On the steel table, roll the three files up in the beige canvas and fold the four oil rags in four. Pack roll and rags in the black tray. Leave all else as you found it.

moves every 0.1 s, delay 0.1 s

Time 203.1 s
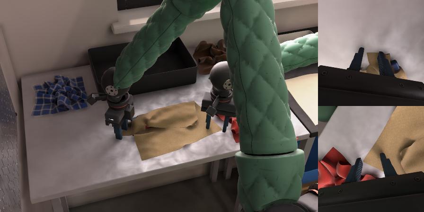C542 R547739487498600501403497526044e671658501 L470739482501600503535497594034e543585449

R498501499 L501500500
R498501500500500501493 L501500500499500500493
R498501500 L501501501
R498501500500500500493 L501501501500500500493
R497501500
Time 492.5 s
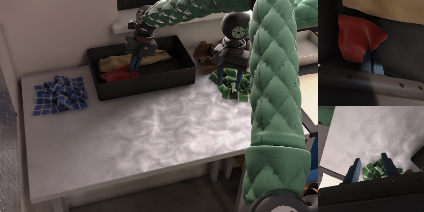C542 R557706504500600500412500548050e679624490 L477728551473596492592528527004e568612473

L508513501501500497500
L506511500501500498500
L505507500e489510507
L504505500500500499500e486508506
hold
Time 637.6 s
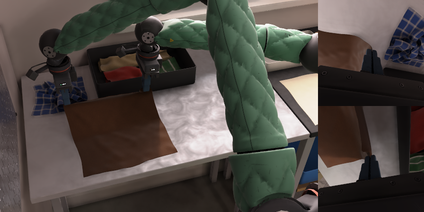C542 R489713508493600498472500596002e619664488 L427713491500600501471500596001e536597460

R508493483502499495500 L509490478
R509494479502497496500 L509491476501502501500e499493494
R509495478502495497500 L509494476501505501500e497491492
R509498480502493499500 L510497477501507500500
R508501483502493500500 L510500477502508500500
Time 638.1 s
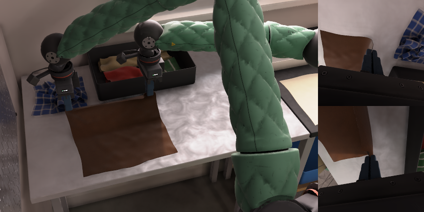C542 R493711498499600502465498594002e620660488 L431711479499600502477498597001e539589453

R509503483503491501500 L510502477503509501500
R509504481504489502500 L510504477504510501500
R509506480504489502500 L510505479505511501500
R509509481505488503500 L509508479506511500500
R508510482505488504500 L508510480506511500500e470487473
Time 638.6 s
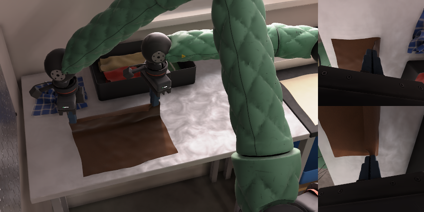C542 R497715489494599509448490585002e627660491 L436714468500599510496490599001e533579440

R507510484505489504500 L508511481507511500500e467488471
R507512484505489504500 L508512481507512500500e464490469
R508512483506489504500 L508513482507511500500e461492468
R508513483506490505500 L508513483507510499500e460496469
R507513484505490505500 L508513483507510499500e464501476
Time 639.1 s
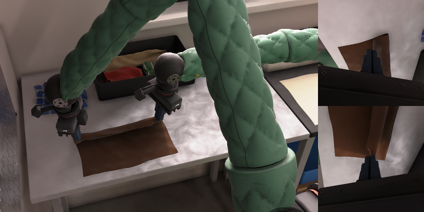C542 R501722480484597517434477571002e633662494 L439722458504597523516477596001e516571420

R506512486504491505500 L507513485507509499500e471506487
R505510488504493504500 L506511488506507499500e477508497
R505507492503495503500 L505507491504505499500e482508501
R504504494502496502500 L503504493503504499500e486508504
R502501496 L502501495e491508506
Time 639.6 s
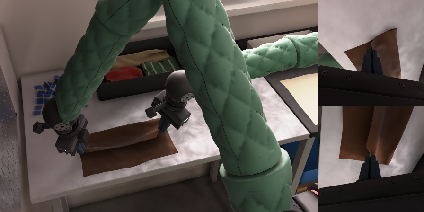C542 R503728475476595521427468561002e638664496 L442728453509595531527468591001e507571413

R501499498500499501500 Le494507507
hold
hold
hold
hold
R502500496501499501500 L502500497502502500500e492507507
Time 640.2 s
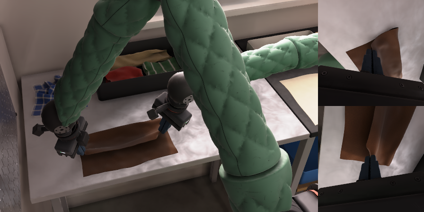C542 R503728475475595520427468560002e638665496 L442728452509595531527468591001e507571413

R503502494502497502500 L503502493503504499500e489508505
R503504491503495503500 L504504490504505499500e486509504
R504505490503494504500 L505505488505506499500e485510505
R505505489503493505500 L505506487505507498500e485511507
R506506488503493505500 L505506487505507498500e485512509
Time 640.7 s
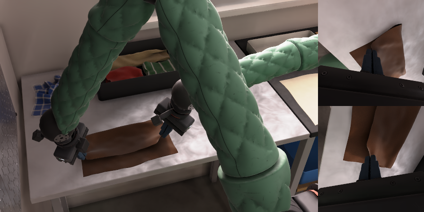C542 R504731471469592522425462553002e641666497 L443731448514592536534461586001e502573412

R505506488503494504500 L505506488505506498500e487513511
R505506487503495504500 L505505488504505498500e488513513
R505505488502496504500 L505505488504504498500e489512512
R505504490501496504500 L504504490503503499500e488511509
R504503493501497502500 L503503492502502499500e488509504
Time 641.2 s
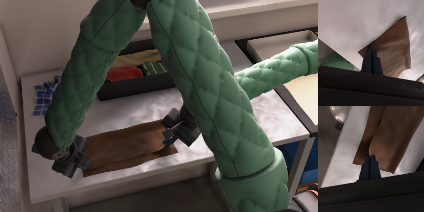C542 R506734465459588523423453544002e645669498 L445735442521588542540453579001e498576414

R503501495501498501500 L502501494502502499500e489507502
R501500496501499501500
R501499498
hold
hold
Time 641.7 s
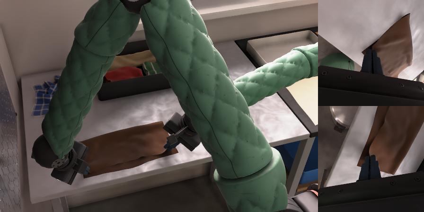C542 R507736463457587523423452542002e645669498 L446736440523587543541451577001e496577413

hold
hold
R502497497 L502497498
R503496495 L502496496
R504497495 L502496495
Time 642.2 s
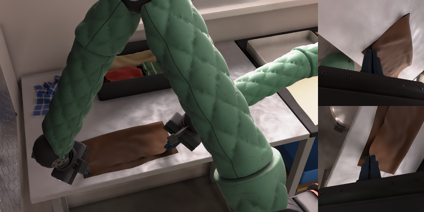C542 R507735463457587523423452542002e645669498 L446735440523587543541452577001e497576413

R504498494 L502497495
R503499494 L502499495
R502500495 L501501495
R502501497 L501501496
hold
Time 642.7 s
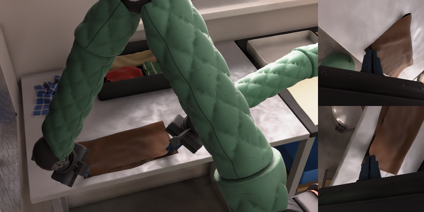C542 R508736460457588523423452542002e645669498 L446736438523587543542452577001e496576412

hold
hold
hold
R501498499500500500516 L501498499500500500517
hold
hold
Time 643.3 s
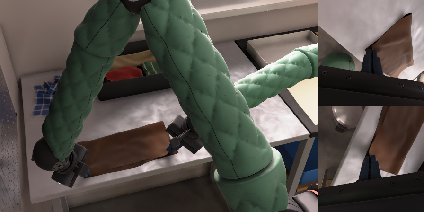C542 R508736460458588523423452542008e645669498 L446736438523588543541452577008e496576412

hold
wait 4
R505498497 L500498496
R509498495 L498497493
R510498494 L497497492500500501500
R510498493 L497498492499500501500
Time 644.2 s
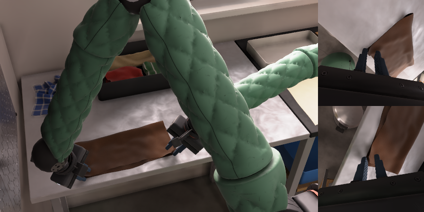C542 R510735459457588523423452542018e647669499 L445735436523588543541452577018e496576411

R510498493 L498498491
R511497494 L498496492499500501500
R512491496499500498500 L499489494497500502500
R514483498498501496500 L502481497493500504500
R518476502496502495500 L506474501490503506500
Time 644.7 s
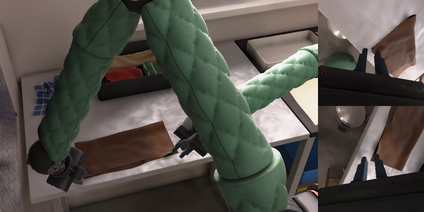C542 R516733457459589522422454542018e651666499 L444733433521590539543456579018e502574415

R522474507495504494500 L510472505489506507500
R523478514494506494500 L511477509490508507500
R522482520493509494500 L511484510492510507500
R522485524492511494500 L509490510493509505500
R524483527492512494500 L508492509494508504500
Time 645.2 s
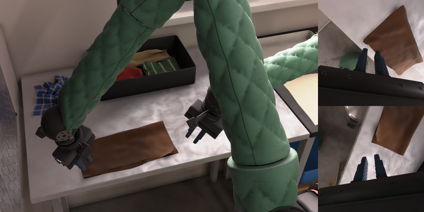C542 R527722464471594516424467555018e661661500 L449722437512597521557476578018e527573430

R526483528492512494500 L508493508495507504500
R526483528492512494500 L509492507496507504500
R526483529492513494500 L509492508496508504500
R525484528492513494500 L510492508496508504500
R524485527492512494500 L511492510495509505500
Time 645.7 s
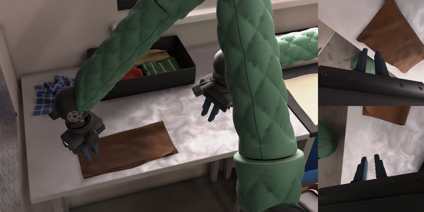C542 R540714480484598506436485576018e674659501 L453719442507599511569487571018e540575437

R522486525493511495500 L513491512494510505500
R521488528495511495500e514498500 L519492517494512505500
R520490532496512496500e512495499 L525494521495512504500
R518493535498512497500e511499500 L530499523496512502500
R516495537500512497500e508501500 L533502524498511500500
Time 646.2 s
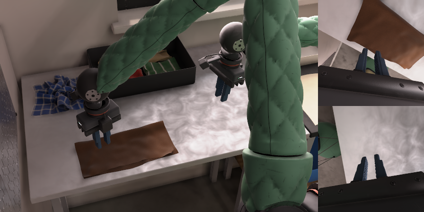C542 R551708496492600498453498588018e682656501 L462716451500600500583500556018e560578443

R515496537501513497500 L534503524499510499500
R515496536501513497500 L533503523499510499500
R515495536501512498500 L533503523499510499500e523508508
R515496536501512498500 L533503523499510499500e522508507
R513497531500511498500 L529502521499508499500e519508507
